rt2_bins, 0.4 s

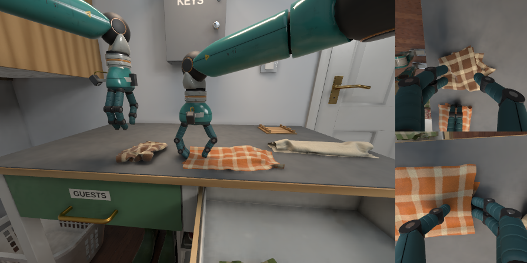R 579 49 195, 0 1 -100, 0 100 1, 36, tips 0 -27 145, 12 26 146, -12 26 146. L 583 253 283, 1 0 -100, 100 3 1, 44, tips 0 31 146, 12 -30 147, -12 -30 147. Base. Head 5 15. Camera 192 8 363, 96 8 -26, 9 -100 0

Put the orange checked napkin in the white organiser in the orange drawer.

0 128 125 128 128 128 128 255 128 148 121 128 113 123 128 112 123 128 128 128 128 128 128 167 128 128 128 128 128 128 128 128 128 128 128 128 128 128
